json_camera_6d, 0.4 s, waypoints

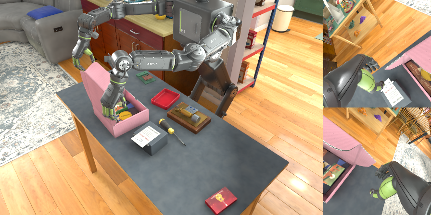R -384 -219 1281, 22 64 74, -77 58 -26, 44, tips 15 17 124, 21 76 125, 4 77 126, -12 77 121, -27 79 109. L -179 9 1001, 26 59 76, 76 -62 22, 43, tips 15 -18 124, 21 -76 126, 4 -76 125, -12 -77 122, -27 -79 109. Base. Camera 898, -1 -76 -65
{"right": {"position": [-0.384, -0.219, 1.281], "rotation": [0.597, 0.510, -0.619, -0.770, 0.580, -0.265], "gripper": 0.044, "thumb": [0.015, 0.017, 0.124], "index": [0.021, 0.076, 0.125], "middle": [0.004, 0.077, 0.126], "ring": [-0.012, 0.077, 0.121], "little": [-0.027, 0.079, 0.109]}, "left": {"position": [-0.179, 0.009, 1.001], "rotation": [-0.601, -0.518, 0.609, 0.756, -0.615, 0.223], "gripper": 0.043, "thumb": [0.015, -0.018, 0.124], "index": [0.021, -0.076, 0.126], "middle": [0.004, -0.076, 0.125], "ring": [-0.012, -0.077, 0.122], "little": [-0.027, -0.079, 0.109]}, "base": [0.000, 0.000, 0.000]}

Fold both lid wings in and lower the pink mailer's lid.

{"right": {"position": [-0.426, -0.190, 1.254], "rotation": [0.597, 0.512, -0.617, -0.751, 0.627, -0.207], "gripper": 0.044, "thumb": [0.015, 0.018, 0.124], "index": [0.021, 0.076, 0.125], "middle": [0.004, 0.076, 0.126], "ring": [-0.013, 0.077, 0.121], "little": [-0.027, 0.079, 0.109]}, "left": {"position": [-0.178, 0.009, 1.001], "rotation": [-0.601, -0.519, 0.608, 0.756, -0.615, 0.222], "gripper": 0.044, "thumb": [0.015, -0.018, 0.124], "index": [0.021, -0.075, 0.125], "middle": [0.004, -0.076, 0.125], "ring": [-0.012, -0.076, 0.122], "little": [-0.027, -0.079, 0.110]}, "base": [0.000, 0.000, 0.000]}
